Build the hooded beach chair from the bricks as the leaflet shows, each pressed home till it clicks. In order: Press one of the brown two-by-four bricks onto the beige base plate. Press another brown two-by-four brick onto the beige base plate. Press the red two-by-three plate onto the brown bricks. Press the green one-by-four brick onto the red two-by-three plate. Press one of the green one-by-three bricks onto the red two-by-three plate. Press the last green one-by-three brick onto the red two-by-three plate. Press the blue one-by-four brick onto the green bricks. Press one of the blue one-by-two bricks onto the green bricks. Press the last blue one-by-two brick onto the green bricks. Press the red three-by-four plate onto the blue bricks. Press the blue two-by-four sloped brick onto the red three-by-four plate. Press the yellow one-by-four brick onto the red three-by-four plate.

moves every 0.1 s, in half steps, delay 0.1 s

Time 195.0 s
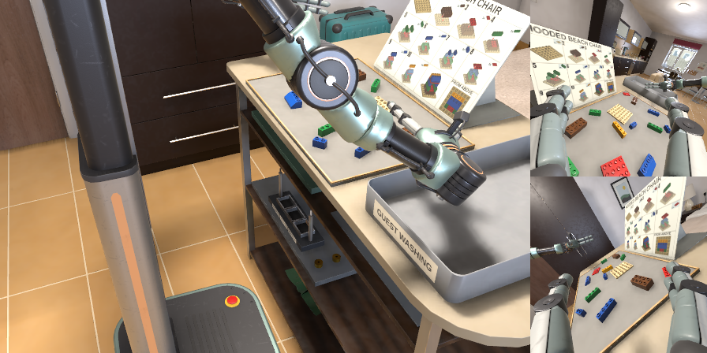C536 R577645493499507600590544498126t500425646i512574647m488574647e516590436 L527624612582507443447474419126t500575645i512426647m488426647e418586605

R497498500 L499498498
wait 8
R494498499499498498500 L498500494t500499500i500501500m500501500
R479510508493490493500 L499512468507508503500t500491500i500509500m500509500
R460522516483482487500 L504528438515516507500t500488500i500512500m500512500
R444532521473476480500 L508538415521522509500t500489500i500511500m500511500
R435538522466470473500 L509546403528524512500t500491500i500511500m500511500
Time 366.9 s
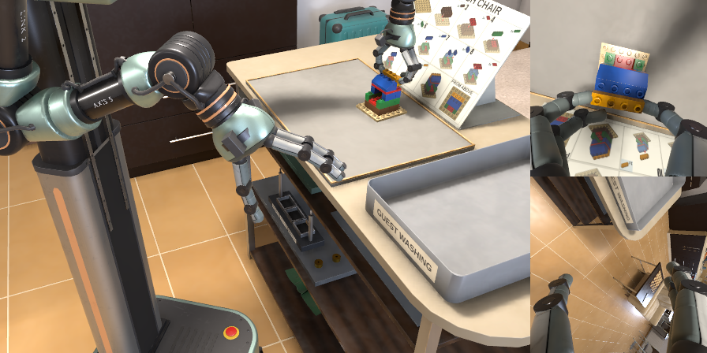C536 R505618400561577483577437488126t500425646i512574647m488574647e397600428 L576656566497600498442500581049t500536635i512462632m488478628e499583564

L497504500
L499502498
L499504498
L497508500
L496510498
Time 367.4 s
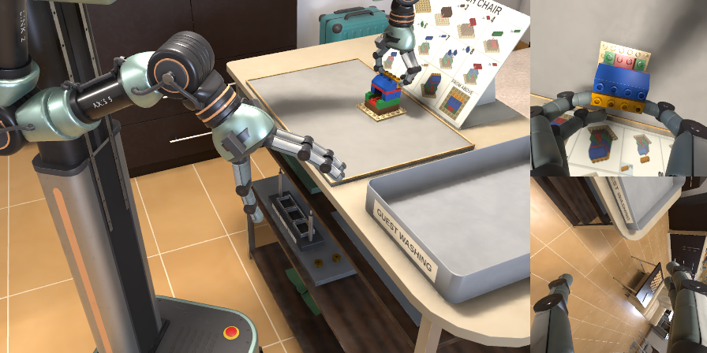C536 R505618400561577483577437488126t500425646i512574647m488574647e397600428 L577657566497600498442500581049t500536634i512462632m488478628e500583563

L496512498
hold
hold
L497498500
L496492498i500516497
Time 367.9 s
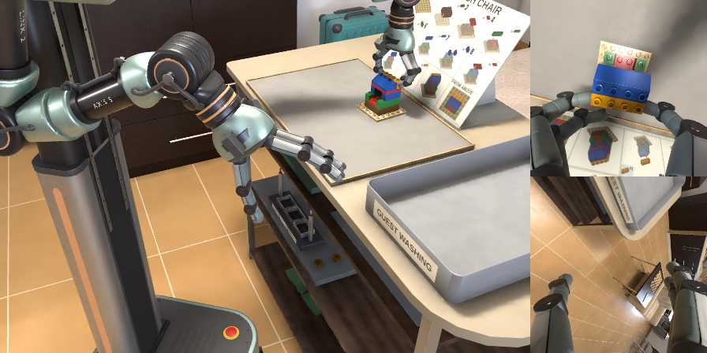C536 R505618400561577483577437488126t500425646i512574647m488574647e397600428 L577658566497600498442500581049t500536634i512463631m488478628e500583563

L496492498
L497492500
Li500517495
hold
hold
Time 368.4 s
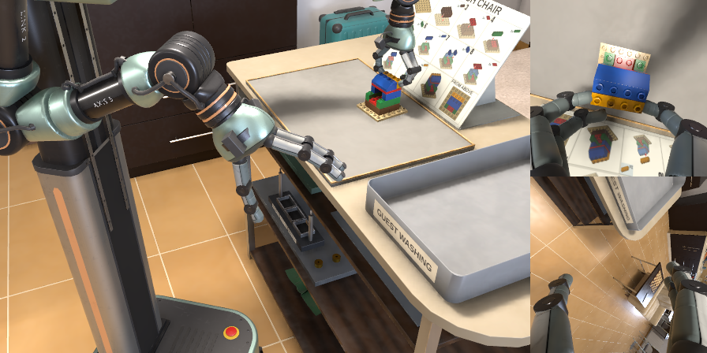C536 R505618400561577483577437488126t500425646i512574647m488574647e397600428 L576657566497600497442500581049t500536635i512462632m488478628e500583563

hold
L497500500t500484494i500520494m500503499
L497502500t500483494i500521494m500504499
L496504498t500482492i500523493m500505498
L498508497t500482491m500504499
L498510497
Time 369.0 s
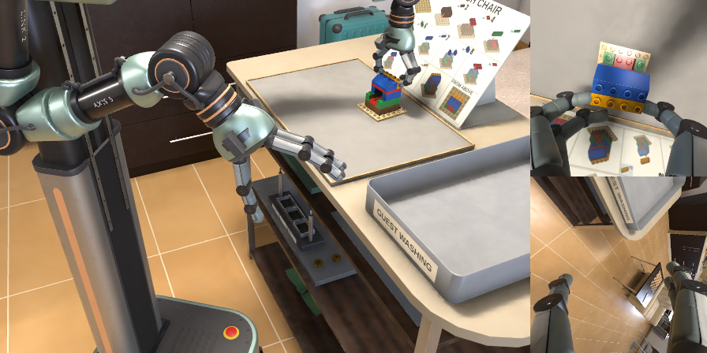C536 R505618400561577483577437488126t500425646i512574647m488574647e397600428 L577657566497600497442501581047t500535634i512462632m488481627e500583563

L498512497
L498516497t500483494m500500501
L498520497
Lt500483495i500522496
L496516498t500482494i500522496
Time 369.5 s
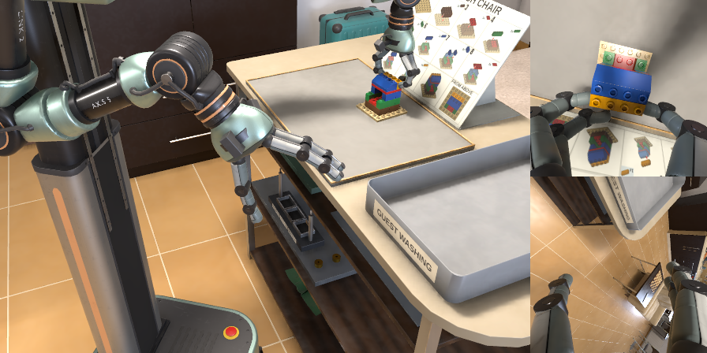C536 R504618400561577483577437488126t500425646i512574647m488574647e397600428 L577659566498600497442501581046t500536632i512462630m488483627e501583562

L496506498
L496494498
L496494498
hold
hold
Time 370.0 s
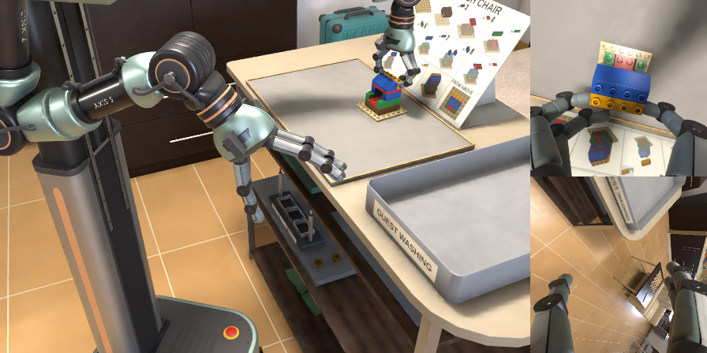C536 R505618400561577483577437488126t500425646i512574647m488574647e397600428 L577658566497600497442501581046t500535632i512462631m488483627e500583563

hold
Li500524493
L497498500t500491498i500513498
Lt500501500i500501500
L497496500t500501501i500499502m500498500
Lt500503503i500497504m500497500
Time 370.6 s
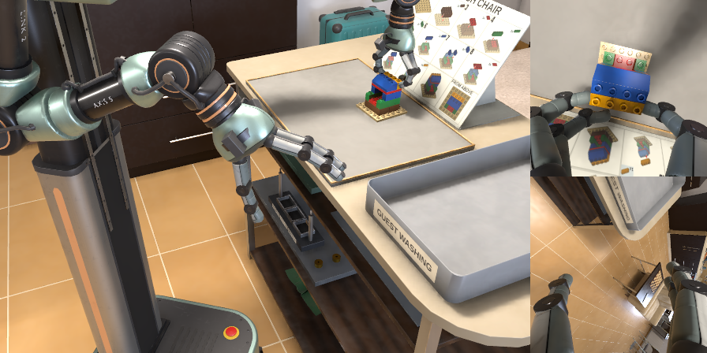C536 R505618400561577483577437488126t500425646i512574647m488574647e397600428 L577658566497600497442501581047t500536632i512460632m488483627e500583563

Lt500503505i500496506m500495500
Lt500506509i500494511m500487504
Lt500510511i500494511m500478519
Lt500505508i500499508
Lt500501504i500503504
